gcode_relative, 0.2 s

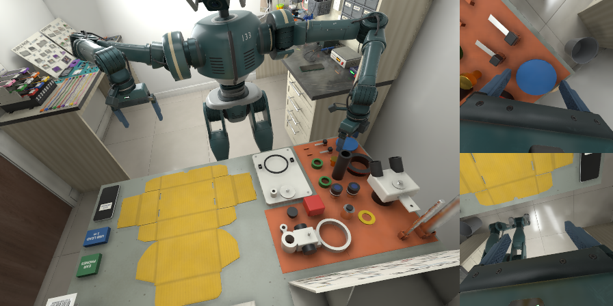R 320 -358 246, 0 0 -100, 0 -100 0, 110. L 420 373 23, 0 0 -100, -50 87 0, 98. Base. Camera 960 -92 667, -69 1 -73, 15 98 -14

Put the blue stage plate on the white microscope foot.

T2 G91 G1 X-0.1 Y-0.1 Z-0.5 A0.0 B0.0 C0.0 S58.0
